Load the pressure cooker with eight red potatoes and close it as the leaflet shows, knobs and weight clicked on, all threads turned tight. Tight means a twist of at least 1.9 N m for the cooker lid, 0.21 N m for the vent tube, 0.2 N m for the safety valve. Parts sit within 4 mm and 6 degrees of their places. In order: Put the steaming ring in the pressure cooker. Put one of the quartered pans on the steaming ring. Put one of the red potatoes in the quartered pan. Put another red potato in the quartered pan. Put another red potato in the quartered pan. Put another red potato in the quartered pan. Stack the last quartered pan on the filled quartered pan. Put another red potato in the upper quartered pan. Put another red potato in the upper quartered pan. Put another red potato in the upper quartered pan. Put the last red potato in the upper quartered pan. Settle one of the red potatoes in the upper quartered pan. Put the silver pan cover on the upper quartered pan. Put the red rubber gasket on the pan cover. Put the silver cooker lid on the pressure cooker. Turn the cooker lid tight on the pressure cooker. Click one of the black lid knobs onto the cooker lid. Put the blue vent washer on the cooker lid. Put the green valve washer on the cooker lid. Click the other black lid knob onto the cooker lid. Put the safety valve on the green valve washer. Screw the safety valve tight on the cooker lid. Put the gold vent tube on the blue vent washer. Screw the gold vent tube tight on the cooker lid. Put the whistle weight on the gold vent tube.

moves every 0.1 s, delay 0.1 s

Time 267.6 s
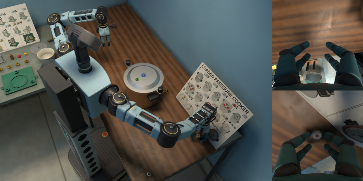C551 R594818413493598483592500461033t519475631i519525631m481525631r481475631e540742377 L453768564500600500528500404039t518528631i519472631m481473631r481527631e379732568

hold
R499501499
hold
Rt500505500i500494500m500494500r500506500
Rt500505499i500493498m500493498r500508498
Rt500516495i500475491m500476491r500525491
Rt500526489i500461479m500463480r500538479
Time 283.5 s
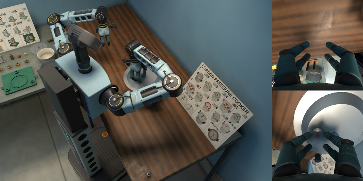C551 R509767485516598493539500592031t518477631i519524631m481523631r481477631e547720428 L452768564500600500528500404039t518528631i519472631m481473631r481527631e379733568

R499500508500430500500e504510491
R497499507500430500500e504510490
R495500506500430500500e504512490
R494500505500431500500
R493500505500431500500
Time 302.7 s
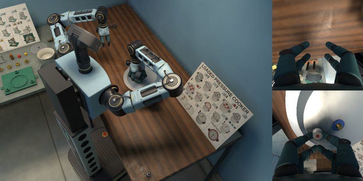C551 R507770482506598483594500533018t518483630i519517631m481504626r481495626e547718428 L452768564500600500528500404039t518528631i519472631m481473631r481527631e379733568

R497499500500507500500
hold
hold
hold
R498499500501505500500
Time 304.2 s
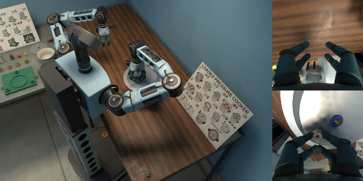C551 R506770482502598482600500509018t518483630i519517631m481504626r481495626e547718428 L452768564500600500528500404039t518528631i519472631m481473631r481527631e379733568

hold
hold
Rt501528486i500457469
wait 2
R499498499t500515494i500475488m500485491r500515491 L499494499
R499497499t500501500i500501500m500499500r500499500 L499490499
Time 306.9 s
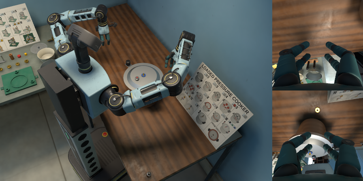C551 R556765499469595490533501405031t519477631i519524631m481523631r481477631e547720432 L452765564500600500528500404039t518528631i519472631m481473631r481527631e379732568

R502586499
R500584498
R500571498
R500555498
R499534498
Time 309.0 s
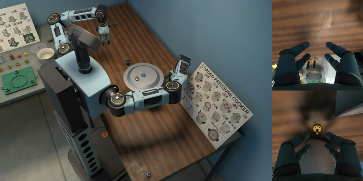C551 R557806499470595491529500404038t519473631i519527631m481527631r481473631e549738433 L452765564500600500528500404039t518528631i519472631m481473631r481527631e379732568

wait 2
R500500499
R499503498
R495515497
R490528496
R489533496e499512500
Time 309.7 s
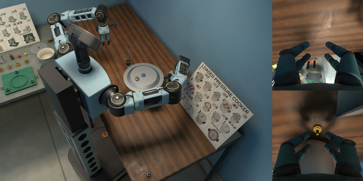C551 R556809499470595491529500404038t519473631i519527631m481527631r481473631e549739433 L452765564500600500528500404039t518528631i519472631m481473631r481527631e379732568

R490529496e499509500
R493519497
hold
hold
hold
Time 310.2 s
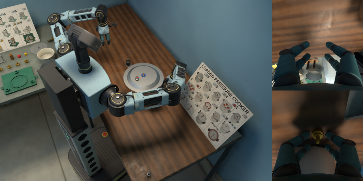C551 R553818498470595491529500404038t519473631i519527631m481527631r481473631e549742433 L452765564500600500528500404039t518528631i519472631m481473631r481527631e379732568

Rt500505500i500495500m500494500r500506500
Rt500505499i500493498m500493498r500508498
Rt500517495i500475492m500475492r500525491
Rt500527488i500461480m500462480r500538479
R501498498t500527487i500461477m500463477r500537477 L500499498
R504486499t500524491i500467483m500481490r500519490
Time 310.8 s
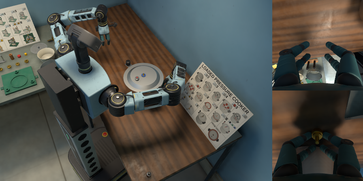C551 R553818498470595491529500404023t519479629i519519629m481507625r481494625e549742433 L452765564500600500528500404039t518528631i519472631m481473631r481527631e379732568

R508472501t500517495i500475490m500490496r500509497
R511459503t500512497i500481493m500496499r500503500
R511451503r500504499
R508447502t500515495i500475490m500491496r500509496
R505446500t500518493i500471487m500487493r500513493
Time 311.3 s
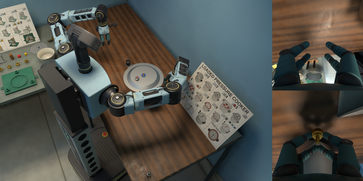C551 R557808499470595491529500404023t519480630i519520630m481506626r481494626e549738433 L452765564500600500528500404039t518528631i519472631m481473631r481527631e379732568

R502445499t500521492i500468484m500484491r500516491e498476500
R500445499t500523490i500465481m500481488r500519488e497475501
R499444499500499500500t500525488i500463478m500478486r500521486
R498446499501497500500i500462477m500478485r500521485
R494451498504489499500i500463478m500478486r500520486
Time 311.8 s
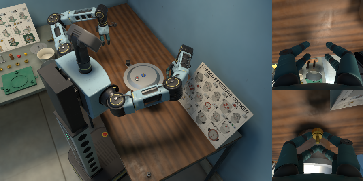C551 R558785500470595491530500404022t519481630i519519630m481506626r481496625e549729432 L452765564500600500528500404039t518528631i519472631m481473631r481527631e379732568

R490458498507480498500t499524489m500479486
R485469497510469496500
R482479497511462496500
R480486497512458495500e500491489
R480490497511456495500
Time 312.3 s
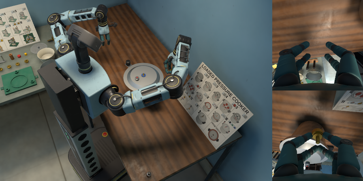C551 R554769499476597493557508418022t518481630i519519630m481506626r481496625e548723429 L452765564500600500528500404039t518528631i519472631m481473631r481527631e379732568

R480492496510456494500
R480493496509456494500
R480493496508456494500
R480493497507455494500
R479493497506455493500
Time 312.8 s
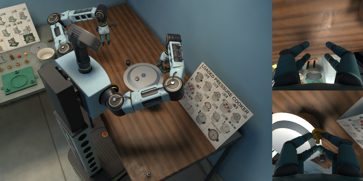C551 R546766498489599496595509469022t518481630i519519630m481506626r481496625e548721424 L452765564500600500528500404039t518528631i519472631m481473631r481527631e379732568

R479493497505455493500e499495497
R479493496504455492500
R480493496503455492500
R480494496502455492500
R480495497500455492500
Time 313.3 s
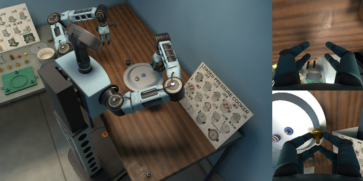C551 R538763498502600500594498533022t518481630i519519630m481506626r481496625e548719423 L452765564500600500528500404039t518528631i519472631m481473631r481527631e379732568

R480495497499455491500
R480496497498456491500e498495504
R480496497497456490500e497493504
R479496496496456490500
R479496496495456489500
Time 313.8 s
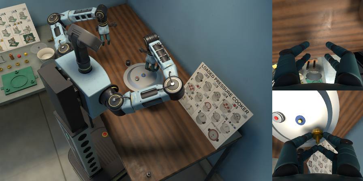C551 R530761497514599504554489583022t518481630i519519630m481506626r481496625e548718423 L452765564500600500528500404039t518528631i519472631m481473631r481527631e379732568

R480496496494456489500
R481497497492458489500t501523490i499463478r500520487
R482498497492461490500i499463478
R484500497493468492500i499463478
R488501497494476493500i498463478e497495507
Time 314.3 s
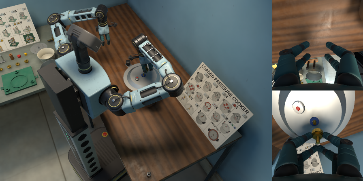C551 R522760496526596507494494600022t518481630i519519630m481506626r481496625e546716427 L452765564500600500528500404039t518528631i519472631m481473631r481527631e379732568

R493502498496486496500i498463478
R497501498498493498500i498463478
Ri498463478
Ri498463478
Ri498463478
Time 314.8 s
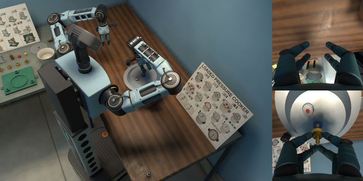C551 R519760496530595508472501596022t519481630i519519630m481506626r481496625e546715428 L452765564500600500528500404039t518528631i519472631m481473631r481527631e379732568

Ri498463478
R499504499501500501500i498463478
R498512499502500501500i498463478
R498517499i498463478
R499516499i498463478
R499512499i498463478
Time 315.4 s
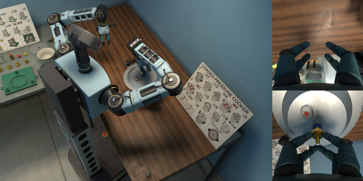C551 R519764496530595510472499596022t519481630i519519630m481506626r481496625e546716428 L452765564500600500528500404039t518528631i519472631m481473631r481527631e379732568

R500509499i498463478
R500507499i498463478
Ri498463478
R499501498i498463478
Ri498463477
Ri498463477
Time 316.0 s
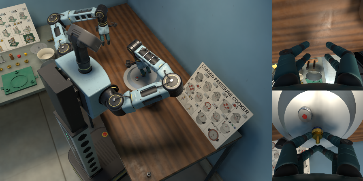C551 R519767496529595510472498596022t519481630i519519630m481506626r481496625e547718428 L452765564500600500528500404039t518528631i519472631m481473631r481527631e379732568

Ri498463477
R499501498500501500500t500522491i498464479m500480488r500519488
R499501497500510502500t500521491i498465480m500482488r500517489
R500501496500522504500t500520492i498466481m500483489r500516490
R500501494500539507500i498467482m500484490e497497508
R500502492500553508500t500519493i498468483m500484491r500515491
R499502491501562510500i498468483m500485491r500514491
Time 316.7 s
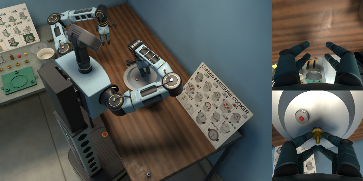C551 R519768495527596505492498600022t518481630i519519630m481506626r481496625e547718429 L452765564500600500528500404039t518528631i519472631m481473631r481527631e379732568

R498502490502565510500i498469483r500514492
R496501490504566510500i498469483e502501493
R494501490505565508500t501518493i498469484e503500488
R494501492505556506500i498469484m500485492e503499486
R494501493505544504500i498469484r500514492
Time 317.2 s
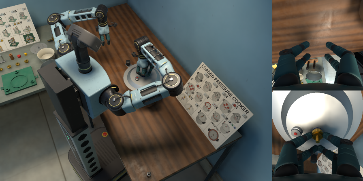C551 R518768492510599491573499568023t518481630i519519630m481506626r481495626e547718428 L452765564500600500528500404039t518528631i519472631m481473631r481527631e379732568

R495501495503527503500i498469484m500486492
R497500497502514501500i498469484
Ri498469484
R498500498500501500500i498469484
Ri498469484
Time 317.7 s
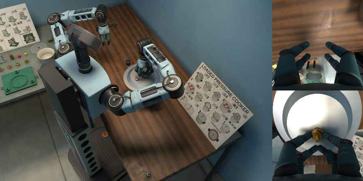C551 R517769491503600493594500533023t519481630i519519630m481506626r481495626e547718425 L452765564500600500528500404039t518528631i519472631m481473631r481527631e379732568

Ri498469484
Rt500509497i499483493m500492496r500507496
R498499498t500501500i500501500m500499500r500499500
Rt500498500i500502500m500502500r500498500
R499499498t500495500i500503500m500504500r500496500
R501499499500493500500t500495500i500502500m500504500
R502498500500482500500t500498500
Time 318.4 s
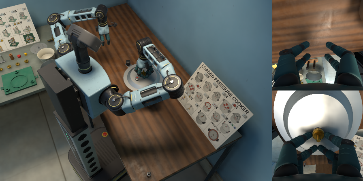C551 R517768491503600493594500533029t519479630i519524631m481508627r481493626e547718425 L452765564500600500528500404039t518528631i519472631m481473631r481527631e379732568

R504497501500466500500t500501500i500501500m500502500
R506495503500448500500t500501500i500499500m500508502r500491502e501504501
R507493506500436500500i500499500e501504502
R506492508500429500500t500499500m500508502r500492502e501505503
R504492509500427500500t500498501i500501500m500507502r500493503e501506504
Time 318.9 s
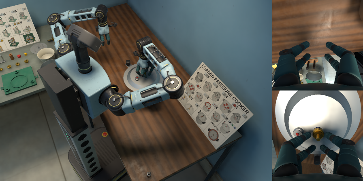C551 R519767492506600495566500575031t519477630i519524630m481515628r481485627e548719426 L452765564500600500528500404039t518528631i519472631m481473631r481527631e379732568

R502492509500426500500m500507502r500493503e501507504
R499493509500426500500r500494503e501507504
R497495509500426500500m500504501r500495501e502508503
R495497508501426500500e501508504
R493499507501426500500m500502501r500498500
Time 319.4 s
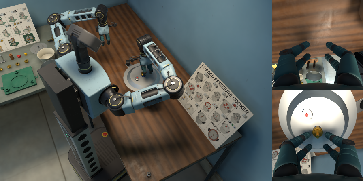C551 R519764496507600502467500595034t519475631i519525631m481524630r481477631e548722427 L452765564500600500528500404039t518528631i519472631m481473631r481527631e379732568

R492499506501427499500
R490500504500427499500
R489500502500426499500e501510505
R489500499500426500500e501509503
R489500497500426500500e501509503
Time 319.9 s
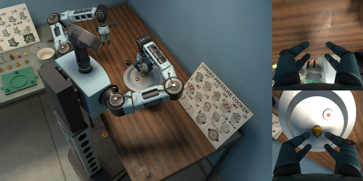C551 R516764499502600508402500518034t519475631i519525631m481526631r481475631e549726429 L452765564500600500528500404039t518528631i519472631m481473631r481527631e379732568

R490499495500426500500e501509503
R491500493500426500500
R492500491500427500500
R493500490500427500500
R495500488500427500500e500509504
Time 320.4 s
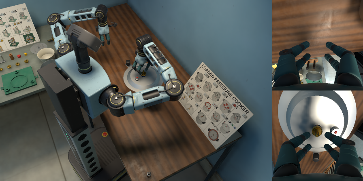C551 R512764498494600505436500423034t519475631i519525631m481526631r481475631e549730430 L452765564500600500528500404039t518528631i519472631m481473631r481527631e379732568

R498500489500432500500e500507503
R500500490500444500500
R500499493500461500500
R500499496500478500500
hold
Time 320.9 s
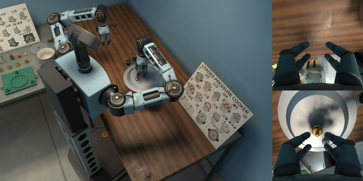C551 R511764494492600498519500402034t519475631i519525631m481526631r481475631e549733431 L452765564500600500528500404039t518528631i519472631m481473631r481527631e379732568

R500500498
hold
hold
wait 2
Rt500505500i500496500m500495500r500504500
hold
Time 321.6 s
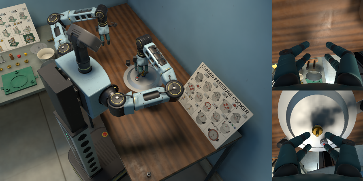C551 R511764494492600498527500404034t519475631i519525631m481526631r481475631e549733431 L452765564500600500528500404039t518528631i519472631m481473631r481527631e379732568

Rm500495500r500504500
Rt500505500i500496500m500495500r500504500
Rm500495500r500504500
Rt499505500i500496500m500495500r500504500
Rt499505500m500495500r500504500
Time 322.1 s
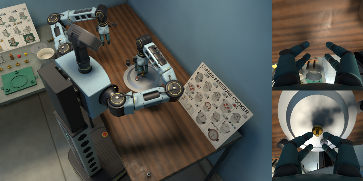C551 R511764494492600498527500404021t519482631i519520630m481519631r481480631e549733431 L452765564500600500528500404039t518528631i519472631m481473631r481527631e379732568

Rt500505500i500496500m500495500r500504500
Rt500505500m500495500r500504500
Rt500505500i500497501m500495500r500504500
Rt500505500i500497501m500495500r500504501
Rt500499500i500496501m500495500r500504501
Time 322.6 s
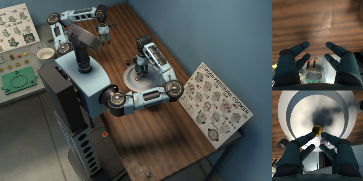C551 R511764494492600498527500404010t519489631i519515631m481512631r481486631e549733431 L452765564500600500528500404039t518528631i519472631m481473631r481527631e379732568

Ri500495500m500495500r500504500
Ri500494500m500495500r500506500
Ri500494500r500506500
Ri500499500r500505500
Rt500506498i500491496m500492496r500508496
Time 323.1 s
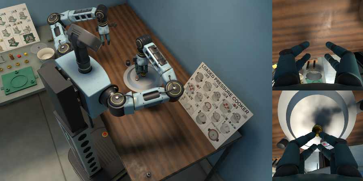C551 R511764493492600498527500404006t518488631i519510632m481506632r481492632e549733431 L452765564500600500528500404039t518528631i519472631m481473631r481527631e379732568

Rt500511495i500485492m500485492r500513492
R500500500500506500500t500508497i500488494m500488494r500511494
R500499502500517500500t500508497i500487494m500487494r500511494
R500499505500533500500m500487494r500512494
R501499507501550500500t500509497i500486493m500487493e500493497
R502500508501562500500t500510496i500483492m500484492r500515493e500492496
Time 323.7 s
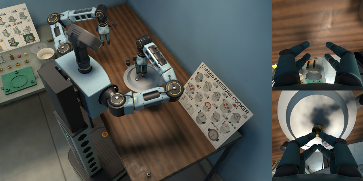C551 R511764494492600499512500401003t518490631i519509631m481504631r481493631e549733431 L452765564500600500528500404039t518528631i519472631m481473631r481527631e379732568

R504500509501568500500t501512495i500481490m500482490r500517491e500490495
R506500508500570500500t501513494i500478488m500480488r500520489e500491496
R508499506500571500500t501514493i500476487m500478487r500522487e499489497
R509499504500571500500t501516492i500474485m500476485r500524486
R510499502500571500500
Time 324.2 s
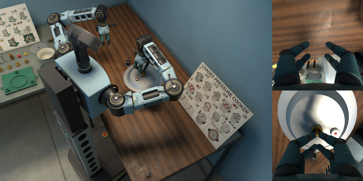C551 R512764499494600506428500431002t518490631i519509631m481504631r481493631e549729430 L452765564500600500528500404039t518528631i519472631m481473631r481527631e379732568

R511499500500571500500
R511499497500571500500e499490496
R510499495500571500500e499489496
R509499493500571500500e498488497
R508500491500571500500e498489497
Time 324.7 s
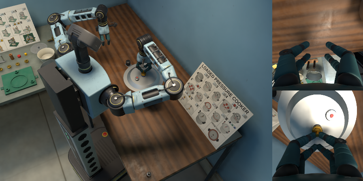C551 R517764500502600508403500525002t518490631i519508631m481504631r481493631e549726428 L452765564500600500528500404039t518528631i519472631m481473631r481527631e379732568

R507499489500571500500
R504499488500571500500
R502499487500571500500
R500499487500571500500e498490497
R498499487500571500500e498491498
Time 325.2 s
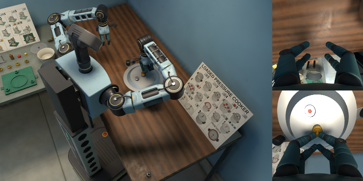C551 R520764497507600503470499595002t518490631i519509631m481504631r481493631e548722427 L453765564500600500528500404039t518528631i519472631m481473631r481527631e379732568

R495499487500570500500e497489498
R493499488500570500500i499475485e498492498
R491499490500571501500e497490499
R490499491500571501500e497491499
R488499494500571501500e497490499
